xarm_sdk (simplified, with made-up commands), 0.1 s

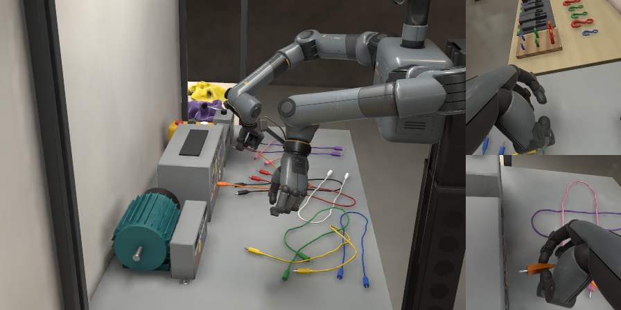R 545 -251 36, 37 -1 -93, -54 -82 -20, 0, tips 13 34 107, 25 54 109, 6 45 63, -14 43 56. L 411 471 201, 37 -6 -93, 29 -94 18, 9, tips 17 -28 107, 26 -64 109, 6 -44 75, -13 -40 66. Base. Camera 388 1640 847, 9 -91 -40, -99 -11 1
right.set_servo_cartesian([545.2, -251.3, 36.2, -167.6, -17.8, -37.4])
right.set_gripper_position(0)
right.move_thumb(13.5, 33.6, 107.3)
right.move_index(24.6, 54.1, 108.9)
right.move_middle(5.6, 45.3, 62.9)
right.move_ring(-13.6, 43.3, 56.0)
left.set_servo_cartesian([410.6, 470.8, 201.5, 169.3, -19.2, 20.6])
left.set_gripper_position(83)
left.move_thumb(17.4, -28.2, 107.3)
left.move_index(25.5, -64.5, 109.1)
left.move_middle(5.6, -43.8, 75.0)
left.move_ring(-13.1, -40.2, 66.3)
base.move(0.0, 0.0, 0.0)

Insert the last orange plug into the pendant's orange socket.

right.set_servo_cartesian([547.4, -251.2, 36.1, -167.6, -17.8, -37.3])
right.move_thumb(18.5, 45.8, 102.1)
right.move_index(23.6, 43.9, 102.7)
right.move_middle(5.6, 45.3, 63.0)
right.move_ring(-13.6, 43.2, 56.1)
left.set_servo_cartesian([410.6, 470.9, 201.4, 169.3, -19.2, 20.6])
left.set_gripper_position(87)
left.move_thumb(17.3, -28.2, 108.1)
left.move_index(26.1, -64.3, 109.1)
left.move_middle(5.6, -44.2, 75.3)
left.move_ring(-13.3, -40.8, 66.5)
base.move(0.1, 0.0, 0.0)
